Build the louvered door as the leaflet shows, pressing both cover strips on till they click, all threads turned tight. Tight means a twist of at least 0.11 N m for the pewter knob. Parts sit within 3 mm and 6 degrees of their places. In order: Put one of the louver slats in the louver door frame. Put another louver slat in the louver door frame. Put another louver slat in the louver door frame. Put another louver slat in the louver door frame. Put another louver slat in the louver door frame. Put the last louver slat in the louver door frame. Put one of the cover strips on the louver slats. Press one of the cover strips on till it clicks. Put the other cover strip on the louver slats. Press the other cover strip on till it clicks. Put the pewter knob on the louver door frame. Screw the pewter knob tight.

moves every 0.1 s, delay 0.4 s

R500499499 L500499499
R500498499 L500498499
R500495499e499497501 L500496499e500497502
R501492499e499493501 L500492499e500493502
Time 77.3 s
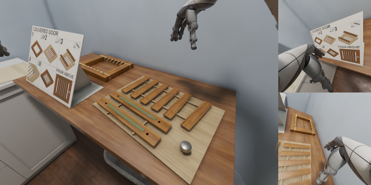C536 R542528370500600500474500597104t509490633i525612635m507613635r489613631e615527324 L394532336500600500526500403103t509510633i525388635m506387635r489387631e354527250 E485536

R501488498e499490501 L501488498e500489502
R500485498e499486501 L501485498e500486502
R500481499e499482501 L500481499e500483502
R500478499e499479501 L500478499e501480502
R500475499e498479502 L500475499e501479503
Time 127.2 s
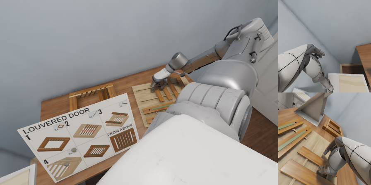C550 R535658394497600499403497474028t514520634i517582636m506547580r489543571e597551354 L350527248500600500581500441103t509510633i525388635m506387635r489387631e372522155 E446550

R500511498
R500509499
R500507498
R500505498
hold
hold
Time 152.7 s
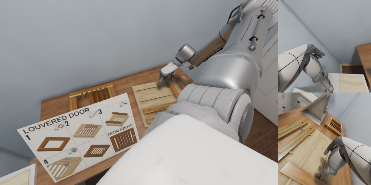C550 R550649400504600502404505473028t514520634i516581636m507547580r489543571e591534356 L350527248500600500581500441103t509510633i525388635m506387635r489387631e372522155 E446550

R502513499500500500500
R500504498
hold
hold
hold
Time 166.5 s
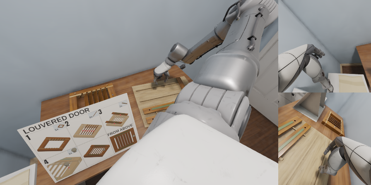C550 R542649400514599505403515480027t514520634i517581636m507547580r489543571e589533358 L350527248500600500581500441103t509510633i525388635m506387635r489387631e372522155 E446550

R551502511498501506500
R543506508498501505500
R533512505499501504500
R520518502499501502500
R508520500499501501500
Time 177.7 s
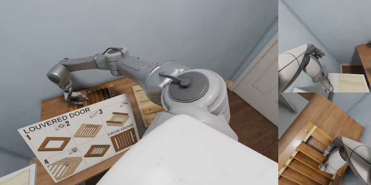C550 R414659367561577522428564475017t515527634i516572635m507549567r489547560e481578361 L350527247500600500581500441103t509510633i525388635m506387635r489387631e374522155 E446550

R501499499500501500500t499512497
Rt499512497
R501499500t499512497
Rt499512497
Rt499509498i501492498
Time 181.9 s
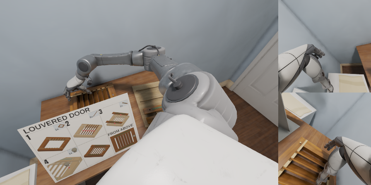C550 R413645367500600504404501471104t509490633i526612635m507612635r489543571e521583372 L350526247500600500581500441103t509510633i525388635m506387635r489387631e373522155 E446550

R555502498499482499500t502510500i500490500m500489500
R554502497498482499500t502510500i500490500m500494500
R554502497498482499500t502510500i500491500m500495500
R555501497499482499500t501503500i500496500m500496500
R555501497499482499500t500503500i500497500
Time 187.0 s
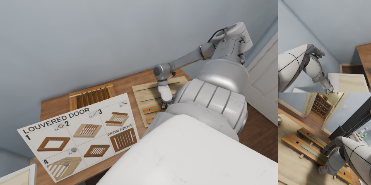C550 R545663361501600498526497404048t513518634i526583635m507583635r489543571e588556360 L350526248500600500581500441103t509510633i525388635m506387635r489387631e372522155 E446550

Rt501504500m500496500
Rt500501500i500501500m500501500
Rt500507499i499498500m500498500r500500499
Rt501513497i499495499m500495498r500500497
Rt501517496i499492499m500492498
Rt501516496r500500497
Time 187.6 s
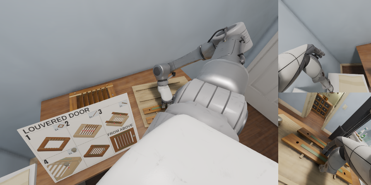C550 R545663361501600498526497404038t514523634i526578635m507578635r489543571e588556360 L350526248500600500581500441103t509510633i525388635m506387635r489387631e372522155 E446550

Rt501516496i499491498m499491497r500500497
Rt501516496r500500497
Rt501516496r500500497
Rt501516496r500501497
R500497498t501517496m500491498r500501497
R500493498t501517496r500501497
R500487499t501517496r500501497
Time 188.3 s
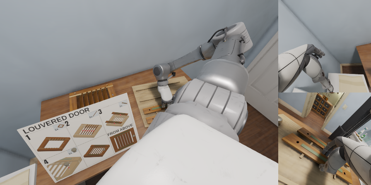C550 R545663361501600497526497404035t515526634i525577635m507577635r489544567e588556360 L350526248500600500581500441103t509510633i525388635m506387635r489387631e372522155 E446550

R501482499t500517496
R498476500t500517496r500501499
R492468500t500517496r500501499
R480471503500499500500t500517496
R464483508500498500500t500517496i500492499
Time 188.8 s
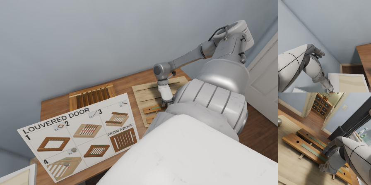C550 R544661361501600498526497404035t514525634i525577635m507577635r489545562e588553360 L350526248500600500581500441103t509510633i525388635m506387635r489387631e372522155 E446550

R452494511501498500500t500517496
R448499512501498500500t500517496
R448500511501498501500t500517496
R448499508501498501500t500517496
R448498503t500517496
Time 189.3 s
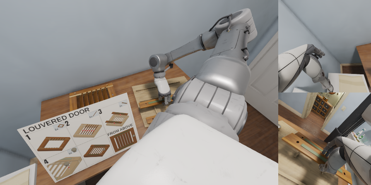C550 R536648364501600498528498404035t514525634i525577635m507577635r489546560e586548362 L350526248500600500581500441103t509510633i525388635m506387635r489387631e372522156 E446550

R448498499501499500500t500517496
R448499495501498500500t500517496
R448499491t500517496
R449499486500499500500t500517496
R449498482500499500500t500517496
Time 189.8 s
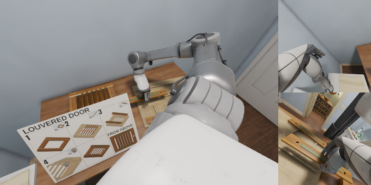C550 R507648369500600499531499405035t514525634i526577635m507577635r489546560e570568369 L350526247500600500581500441103t509510633i525388635m506387635r489387631e373522155 E446550

R451498480t500517496
R451498479500499501500t500517496
R452499478t500517496
R452499479500499500500t500517496
R453499479499499500500t500517496
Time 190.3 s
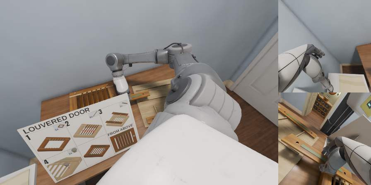C550 R482648365501600499533498406035t514525634i526577635m507577635r489546560e547581372 L350526247500600500581500441103t509510633i525388635m506387635r489387631e373522155 E446550

R453498479t500517496
R458500481t500517496
R466504485500499501500t500517496
R477509490t500517496
R488514494t500517496i499492498
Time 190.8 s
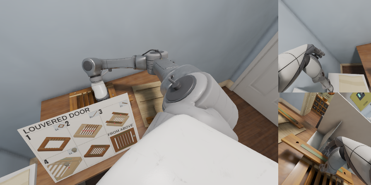C550 R453648353502600497535497406035t514525634i526577635m507577635r489546560e522588370 L350526247500600500581500441103t509510633i525388635m506387635r489387631e373522155 E446550

R497513497t499517496
R501506499t499517496
Rt499517496
R501499500t499517496
Rt499517496
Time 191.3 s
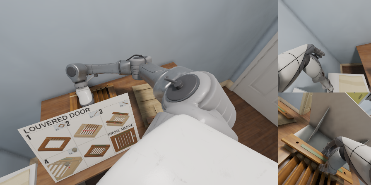C550 R437651346502600497536496407035t514525634i526577635m507577635r489546560e506591366 L350527247500600500581500441103t509510633i525388635m506387635r489387631e374522155 E446550

Rt499517496
Rt499517496
Rt499517496
Rt499517496
Rt499517496
Rt499517496
Rt499517496
Rt499517496
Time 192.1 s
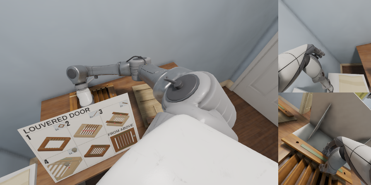C550 R436654346501600497536497407035t514525634i526576635m507577635r489546560e505592365 L350527247500600500581500441103t509510633i525388635m506387635r489387631e373522155 E446550

R502499500t499517496
Rt499517496
Rt499517496
Rt499517496m500491497
Rt499517496
Rt499517496
Rt499517496
Rt499517496
Rt499517496
Rt499517496
Rt499517496
Rt499517496
Rt499517496
R502503499t499517496
R502506499501501500500t499517496
R502506499t499517496
R502504500t499517496
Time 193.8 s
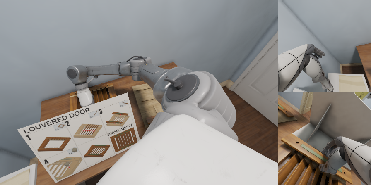C550 R437654346501600497536497407035t514525634i526576635m507576635r489546560e505592365 L350527247500600500581500441103t509510633i525388635m506387635r489387631e373522155 E446550

R502503500t499516496
R501503500t499516496
R501503499t499517496
R501502499t499517496
R501501500t499517496
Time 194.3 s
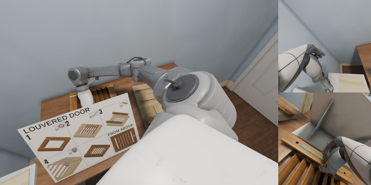C550 R437657346501600498535497406035t514525634i526576635m507576635r489546560e506593365 L350527247500600500581500441103t509510633i525388635m506387635r489387631e373522155 E446550

Rt499517496
Rt499517496
Rt499517496
Rt499513497i499494499m499493498
R501499499t500504499i500498499m500498499
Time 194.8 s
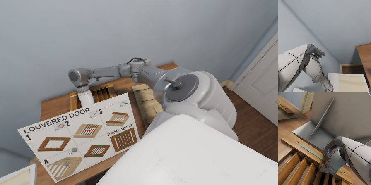C550 R437659346501600498535497406035t514525634i526576635m507576635r489546560e505594364 L350527247500600500581500441103t509510633i525388635m506387635r489387631e373522155 E446550

R501500499t500499500i500501500m500501500
hold
Rt500499500i500501500m500501500
Ri500501500m500501500
Rt500497500i500503500m500503500
Rt499495500i500505500m500505500r500499503
Ri500504500m500504500r500498506
Rt500498500r500498508
Rr500498507
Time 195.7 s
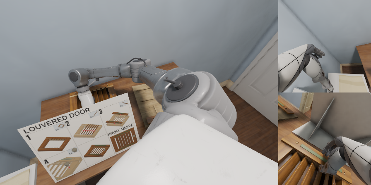C550 R437659346501600498535498406039t514523634i526578635m507579635r489546560e505594364 L350527247500600500581500441103t509510633i525388635m506387635r489387631e373522155 E446550

R501498500r500499505
R501497500r500500503
R501492500
R501488502r500500501
R498489510501500500500
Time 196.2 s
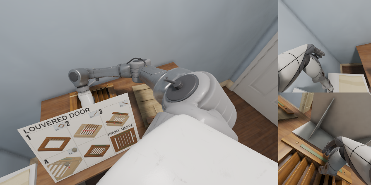C550 R437659346501600498535498406048t513519634i526583635m507583635r489544568e505594364 L350527247500600500581500441103t509510633i525388635m506387635r489387631e373522155 E446550

R496494516502500501500
R496499515
R497502510
R499505505
R501506501
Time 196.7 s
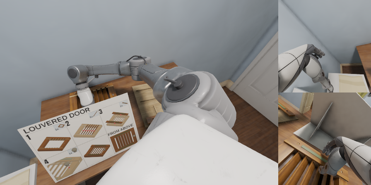C550 R436655348501600498535498406048t513519634i526583635m507583635r489543571e505592365 L350526247500600500581500441103t509510633i525388635m506387635r489387631e373522155 E446550

R501506499501500501500
R501509500
R501511500501500500500i499501501m499501501
R501514501
Ri499502501
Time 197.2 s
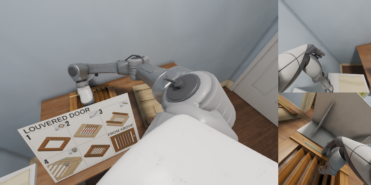C550 R434656353500600499535499406047t513519634i526582635m507582635r489543571e503591365 L350527247500600500581500441103t509510633i525388635m506387635r489387631e373522155 E446550

hold
R501513500m499502502
Ri499503502
R501511500m499503502
R501505500
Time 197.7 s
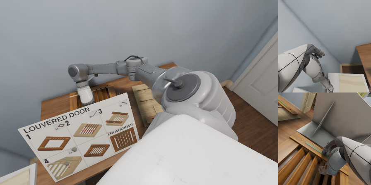C550 R434657354501600498536498407047t513519634i526582635m507582634r489543571e501591365 L350527248500600500581500441103t509510633i525388635m506387635r489387631e372522156 E446550

R501498500i500504501
R501489499e504498502
R503480499m500502501e506495504
R515477502i500499499m501499499
R528480506i500498499
R541488511
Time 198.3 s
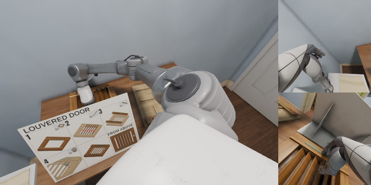C550 R434656354501600499536498407048t513519634i525583636m506583636r489543571e502590365 L350527248500600500581500441103t509510633i525388635m506387635r489387631e373522156 E446550

R549496515500501500500
R553501516
R553501515499501500500
R552500514
R552500514499501499500
